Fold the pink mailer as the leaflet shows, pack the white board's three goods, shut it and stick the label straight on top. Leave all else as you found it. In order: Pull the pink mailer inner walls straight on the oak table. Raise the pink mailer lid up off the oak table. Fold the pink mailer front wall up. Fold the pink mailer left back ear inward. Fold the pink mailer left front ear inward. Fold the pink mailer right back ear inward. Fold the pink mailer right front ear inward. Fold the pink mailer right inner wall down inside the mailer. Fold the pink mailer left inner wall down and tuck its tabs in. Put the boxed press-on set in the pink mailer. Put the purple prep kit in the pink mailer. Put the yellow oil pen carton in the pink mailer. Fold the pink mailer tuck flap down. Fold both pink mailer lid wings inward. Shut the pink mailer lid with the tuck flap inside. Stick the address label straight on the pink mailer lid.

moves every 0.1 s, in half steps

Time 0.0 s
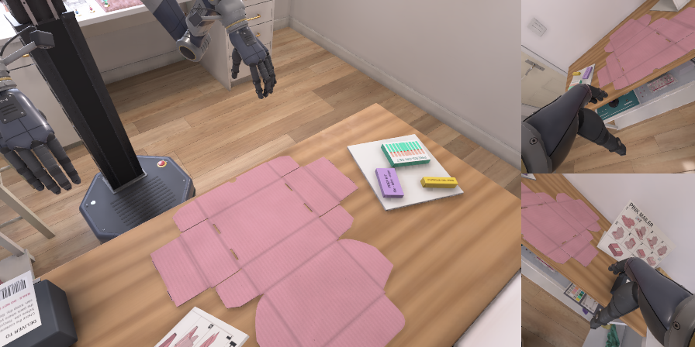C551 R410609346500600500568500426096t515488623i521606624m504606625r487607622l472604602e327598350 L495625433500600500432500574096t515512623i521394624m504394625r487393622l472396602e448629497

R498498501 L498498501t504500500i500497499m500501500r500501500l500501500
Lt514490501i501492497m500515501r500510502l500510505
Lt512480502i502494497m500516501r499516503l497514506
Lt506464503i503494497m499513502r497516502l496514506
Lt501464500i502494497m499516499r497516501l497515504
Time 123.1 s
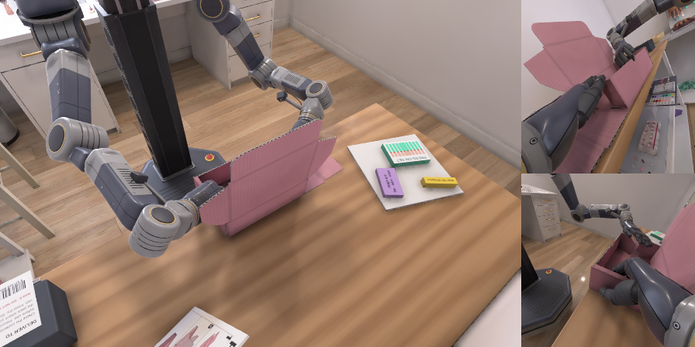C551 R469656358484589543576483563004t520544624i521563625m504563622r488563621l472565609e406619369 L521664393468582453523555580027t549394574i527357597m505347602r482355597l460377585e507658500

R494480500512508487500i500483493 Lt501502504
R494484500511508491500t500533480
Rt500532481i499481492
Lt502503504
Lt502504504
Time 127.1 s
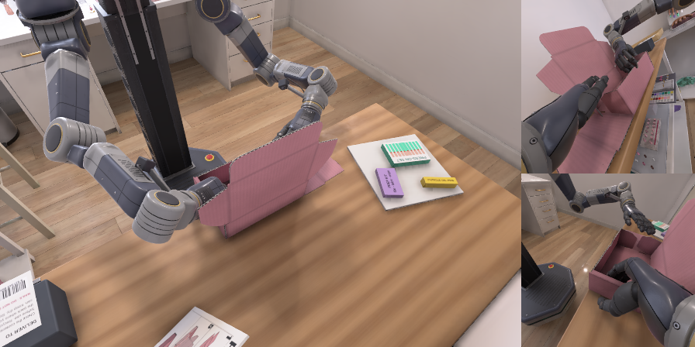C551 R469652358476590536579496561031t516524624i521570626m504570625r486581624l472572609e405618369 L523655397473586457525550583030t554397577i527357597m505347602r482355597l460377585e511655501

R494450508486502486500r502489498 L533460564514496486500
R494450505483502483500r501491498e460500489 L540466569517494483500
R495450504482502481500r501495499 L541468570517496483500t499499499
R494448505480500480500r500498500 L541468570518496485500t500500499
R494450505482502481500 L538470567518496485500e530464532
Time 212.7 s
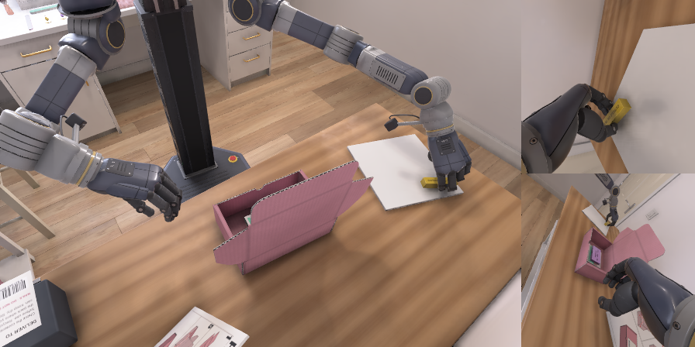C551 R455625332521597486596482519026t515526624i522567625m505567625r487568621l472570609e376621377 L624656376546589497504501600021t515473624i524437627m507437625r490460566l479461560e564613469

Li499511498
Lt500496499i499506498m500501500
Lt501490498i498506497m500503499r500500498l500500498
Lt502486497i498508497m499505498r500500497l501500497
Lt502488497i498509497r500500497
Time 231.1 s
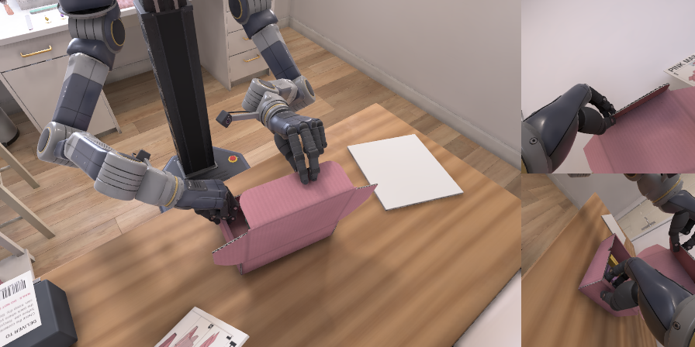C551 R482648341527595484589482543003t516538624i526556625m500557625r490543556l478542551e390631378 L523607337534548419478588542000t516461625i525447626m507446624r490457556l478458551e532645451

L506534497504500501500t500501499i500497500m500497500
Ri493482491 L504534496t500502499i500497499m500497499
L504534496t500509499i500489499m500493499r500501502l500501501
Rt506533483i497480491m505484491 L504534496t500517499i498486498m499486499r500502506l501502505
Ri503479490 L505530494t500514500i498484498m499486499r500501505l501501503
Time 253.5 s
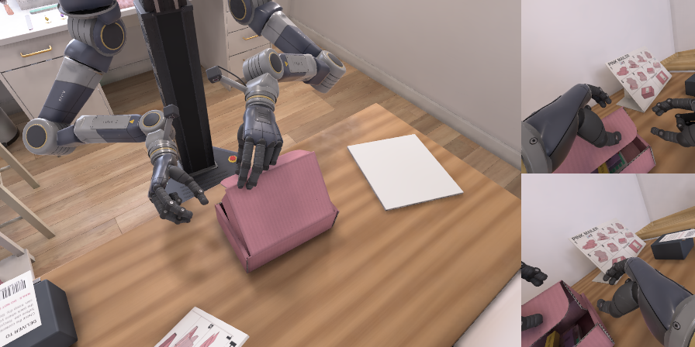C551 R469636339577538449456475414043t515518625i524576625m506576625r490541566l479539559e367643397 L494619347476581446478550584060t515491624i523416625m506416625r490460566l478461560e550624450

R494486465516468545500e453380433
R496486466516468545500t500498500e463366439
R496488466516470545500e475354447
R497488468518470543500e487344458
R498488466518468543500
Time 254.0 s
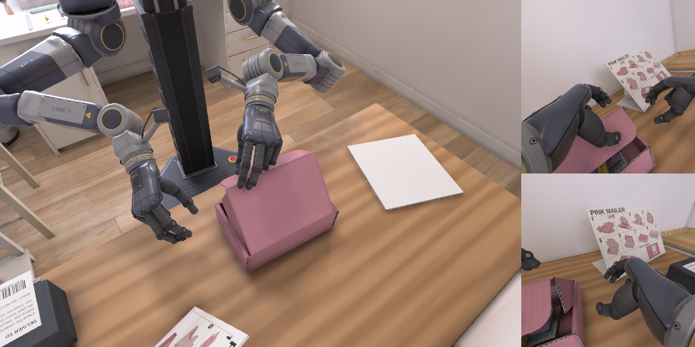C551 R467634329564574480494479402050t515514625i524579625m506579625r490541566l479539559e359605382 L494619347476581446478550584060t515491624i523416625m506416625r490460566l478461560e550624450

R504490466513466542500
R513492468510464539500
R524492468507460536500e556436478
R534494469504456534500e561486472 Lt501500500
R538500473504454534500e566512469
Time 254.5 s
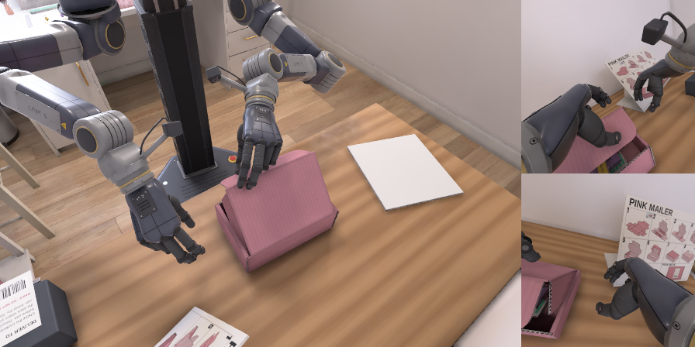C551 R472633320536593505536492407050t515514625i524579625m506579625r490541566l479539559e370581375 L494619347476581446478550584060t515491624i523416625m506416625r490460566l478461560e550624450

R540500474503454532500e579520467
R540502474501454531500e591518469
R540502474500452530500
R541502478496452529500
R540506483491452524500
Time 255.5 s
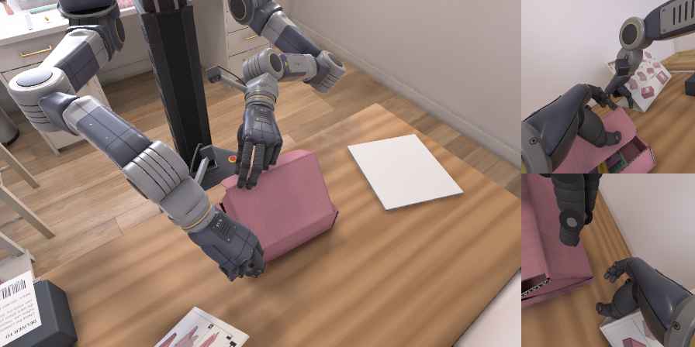C551 R492639311495599490595502470050t515514625i524579625m506579625r490541566l479539559e406590368 L494619347476581446478550584060t515491624i523416625m506416625r490460566l478461560e550624450

R531556523482472499500e504536498
R520552529490484499500
R510536534
R501518523
Lt499500500
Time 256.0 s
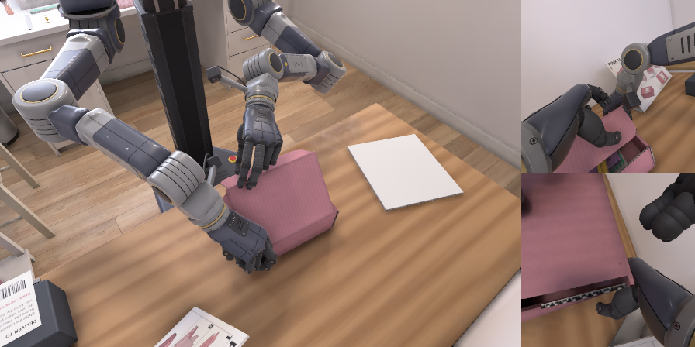C551 R496649317497598483598500479050t515514625i524580625m506579625r490541566l479539559e404596368 L494619347476581446478550584060t515491624i523416625m506416625r490460566l478461560e550624450

R497500503
Lt499500501
L499500501
Ri500499500 L500510500
L501520499t499500500
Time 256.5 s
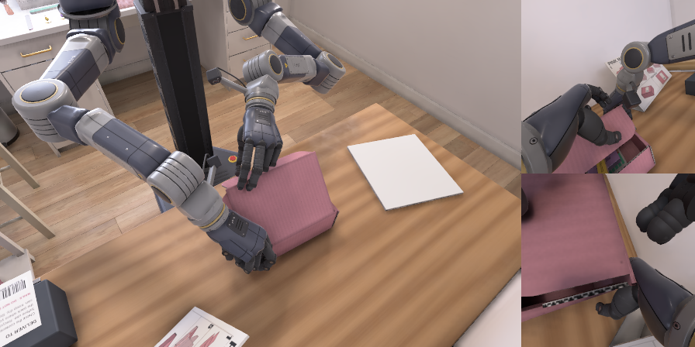C551 R496649317497599483598500479051t515514625i524580625m506579625r490541566l479539559e404596368 L494620347476581446478550584059t515490625i523416625m506416625r490460566l478461560e550625450

L503524497e500512508
L503524497e500510508
R500498503 L504524496t499501499e496512507
L505524494e496514507
Ri500498500 L507528490e496514504
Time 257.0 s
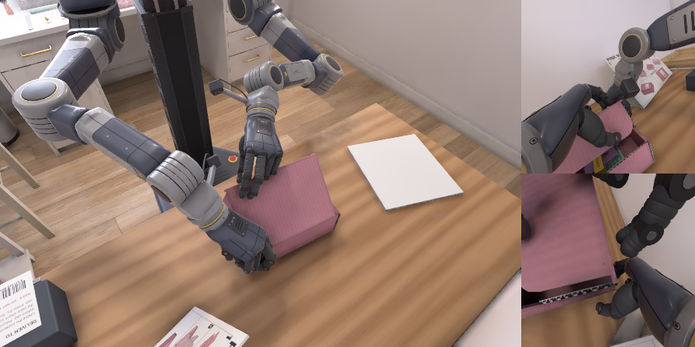C551 R496649317497598483598500479051t515514625i523581625m506579625r490541566l479539559e404596368 L495626346476580446478550584062t514493624i523416625m506416625r490460564l478461560e549628452

L508530488e496514504
Ri501497500 L505522491t500497500e496510504
Lr500500504e499506504
Ri502497500 Lt499495500r500500503
Ri502497500 L499502501499500501500t499495500
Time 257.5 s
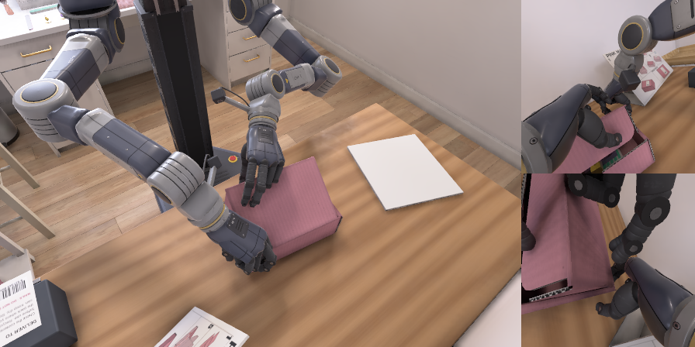C551 R496649317497599483598500479050t515514625i523580625m506579625r490541566l479539559e404596368 L496629345476581446478550584063t515494624i523416625m506416625r490460567l478461560e549629452

L499500501t499494500
hold
Lt500494500
Lt500494500
L500508500t500493500
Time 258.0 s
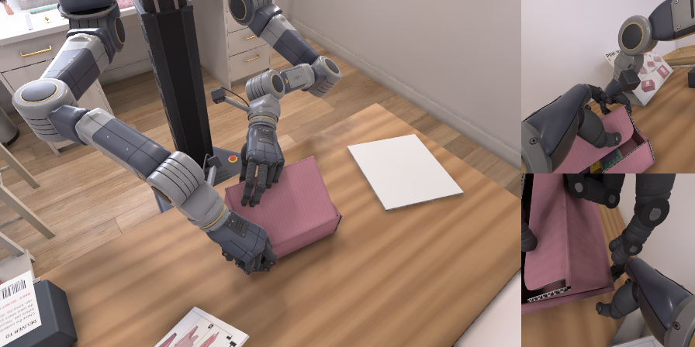C551 R496649317497599483598500479050t515514625i524579626m506579625r490541566l479539559e404596368 L496629345476581446478550584062t515492624i523416625m506416625r490460567l478461560e548630452

L500518500r500501500
L500526503r500501499
L499526504t500494500
L496526504
L497526506
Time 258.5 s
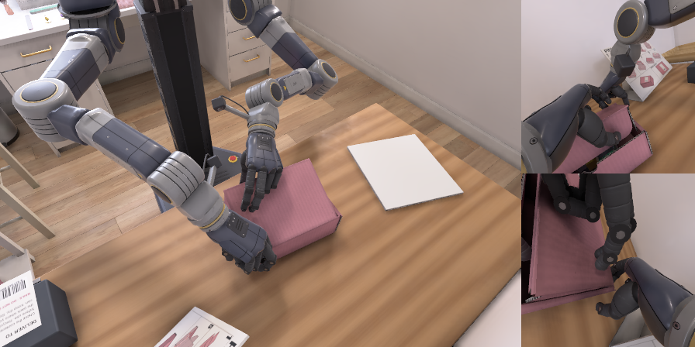C551 R496649317497599483598500479050t515514625i524579626m506579625r490541566l479539559e404596368 L495636345476581446478550584060t514491624i523416625m506416625r490460565l478461560e547634455

L497518506t501494500
Ri500498499 Lr500500501
Lt501495500
hold
hold
L498500509503500500500t500496500r500500501e506492500
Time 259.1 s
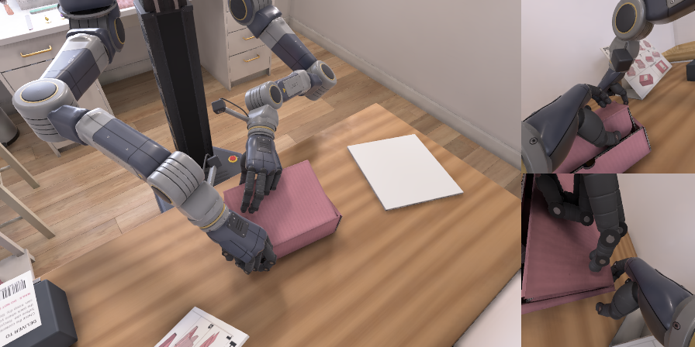C551 R496649317497599483598500479050t515514625i524579625m506579625r490541566l479539559e404596368 L495637346476581446478549584059t515490624i523416625m506416625r490460566l478461560e546635456

L497498519506498497500e510488498
Ri500499501 L498496526508496494500
L499494528511496494500t500497500
L501500528521490495500
Ri500501500 L507504528534482493500t500502500
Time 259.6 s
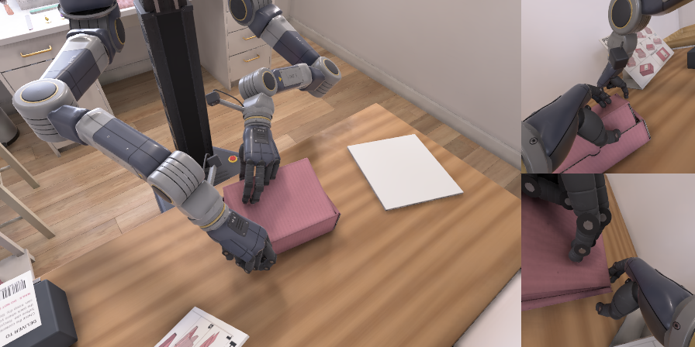C551 R496649318497599483598500479049t515514625i524578626m506579625r490541566l479539559e404596368 L496637353484589458475538589056t515487624i523416625m507415625r490460566l478461560e549631454

L510506528542476490500t500504500
L511512529545474489500
Ri500501500 L510514525536478493500m499505500
L509518519528484496500e487474472
L508522515524486497500m499505500e491482481
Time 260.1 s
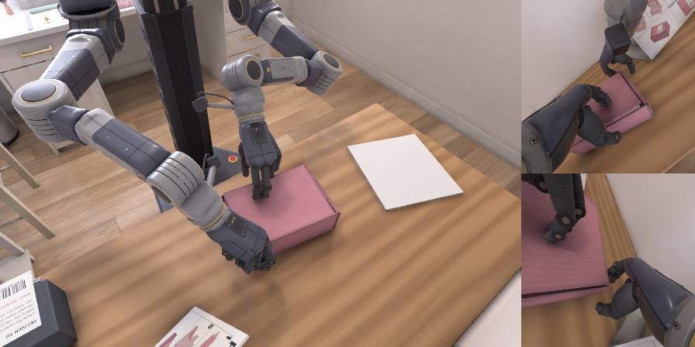C551 R496649317497599483598500479050t515514625i524579626m506579625r490541566l479539559e404596368 L499641360496599487459510590060t515490624i523416625m507414625r490460566l478461560e545620442

L506522514520488499500m499505500
L505514510511492499500
L502506504
Lm499502501
L500506503503500500500
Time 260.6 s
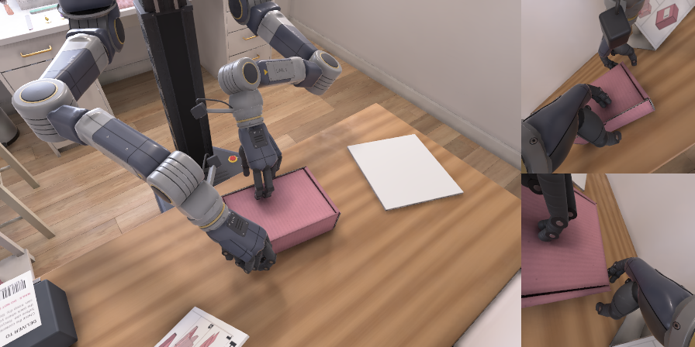C551 R496649317497599483598500479050t515514625i524579626m506579625r490541566l479539559e404596368 L500643362497600493454505589059t515490624i523416625m506416625r490460566l478461560e544619440

hold
hold
R487470496500508500500 L502484513496502499500
R474442493500512500500 L502462521490504496500
R460434499503508500500e469462501 L505442524484506494500m500499500
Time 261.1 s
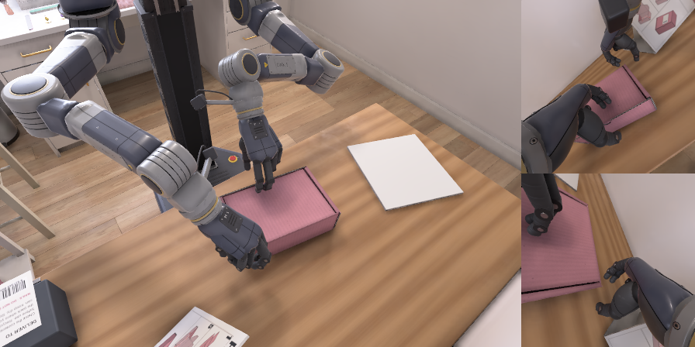C551 R492642316496599484597500474050t515514625i524579626m506579625r490541566l479539559e402593367 L500637364500599489456510589058t515490624i523416625m505418626r490460566l478461560e545618441

R449442508506502500500 L514438523483504489500m501498500
R443452515507496498500 L536442520478502485500e530484527
R440458518508492497500 L557450517474500481500e543484545
R439460520510490498500 L569452517472500480500
R443464521510490498500 L566456517472498483500
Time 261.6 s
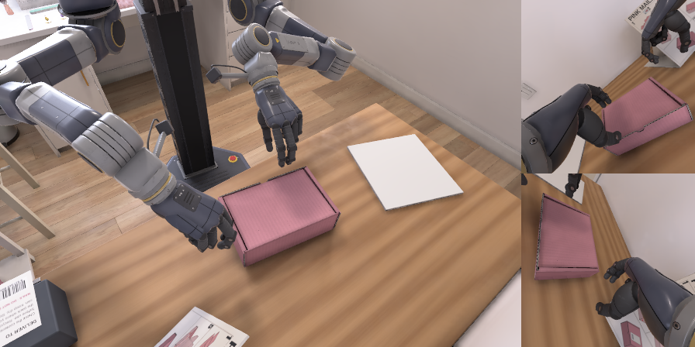C551 R476629321499600491598500479050t515514625i524579626m506579625r490541566l479539559e387587369 L514622368515593466461537584059t515490624i523416625m506416625r490460566l478461560e555614450

R464478513 L540474512483498489500
R489494503503498500500
L500500500
R501500501
R493496502499502499500t500504500i500496500m500496500
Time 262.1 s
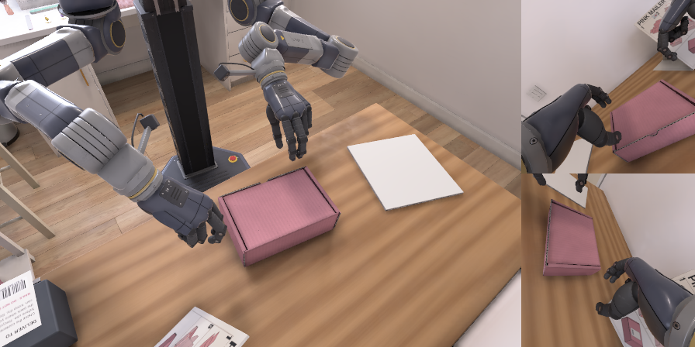C551 R473628321499600493598499481050t515514625i524579626m506579625r490541566l479539559e384587370 L518620368518591462462542582059t515490624i523416625m506416625r490460566l478461560e557615454

R466488496489514482500t500505500i500495500m500495500
R434480489480526466500t500505500i500495500m500495500e391522536
R420474487478530459500t500505500i500494500m500495500
R420474487477528457500t500504500i500495500m500495500
R424476488477528457500t500504500i500496500
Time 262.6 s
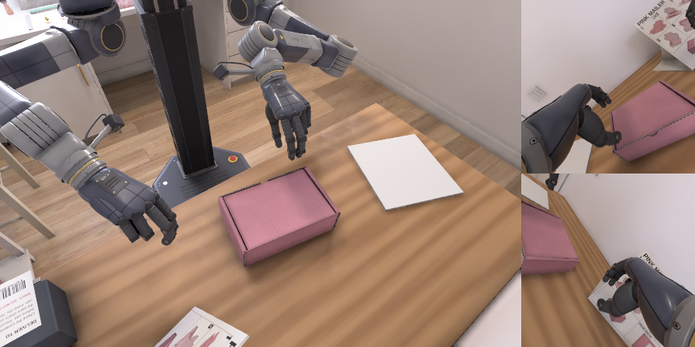C551 R456622317528592471585463462034t515522625i524570626m506571625r490541566l479539559e358595381 L517620369518591462462542582059t515490624i523416625m506416625r490460566l478461560e557615454

R426478487475530459500t500504499m500498499e418552572
R424478488475530459500t500510498i499494499m500495499r500500498l500500498
R423480489478528459500t500501500i500500499m501500500r500499500l500500501
R413490491478526461500i500501500l500500501e461576578
R408502494481524467500m500502501r500500501
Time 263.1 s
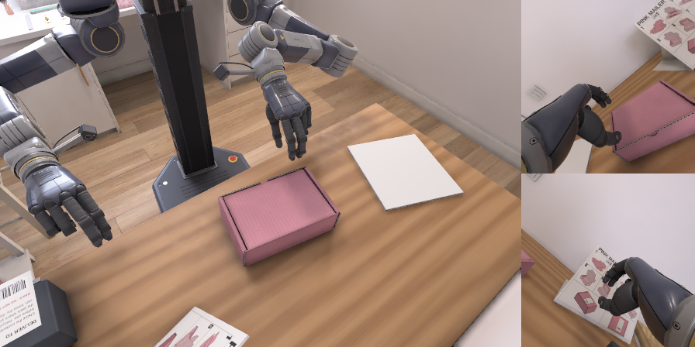C551 R434616313547567443551426456029t515526624i524569625m507569625r490540566l478539560e340613403 L518620369518591462462542582059t515490624i523416625m506416625r490460566l478461560e557614454

R414514500488516478500e492588574
R424526504494510489500e516604566
R422530505495506493500e534608564
R414536508495504493500e543598563
R407540510495504493500e545580557
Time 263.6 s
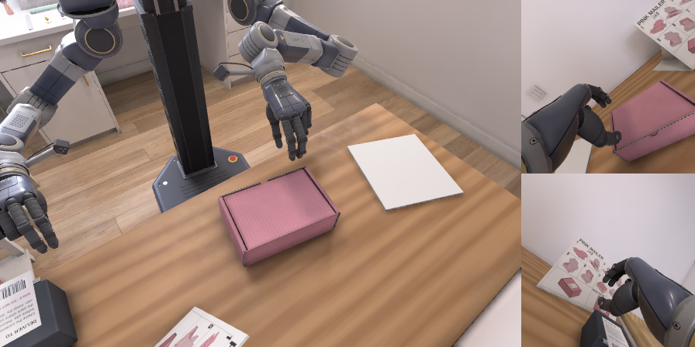C551 R410625313549558435538418456030t515525624i524569625m506569626r490540566l478539560e345640423 L518620369518591462462542582059t515490624i523416625m506416625r490460566l478461560e557614454

R406540509495504493500e542562549
R406540509495504493500e536546538
R406540509494506495500e538538527
R406540509496506496500e547538513
R406540509497504494500e550534499
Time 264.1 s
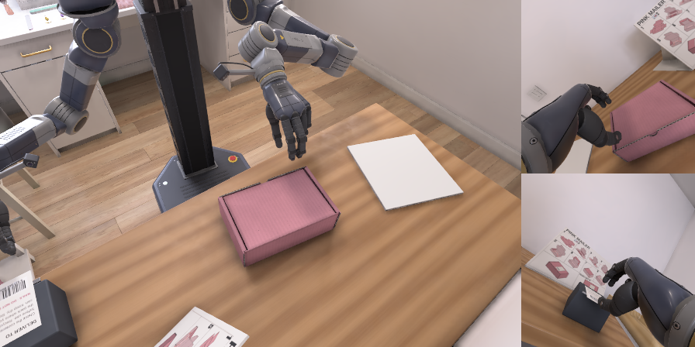C551 R386635315549552430531414459030t515525624i524569625m506569626r490540566l478539560e358654433 L518620369518591462462542582059t515490624i523416625m506416625r490460566l478461560e557614454

R427534506498504493500e535522491
R466516504e514510494
hold
R500496503
hold
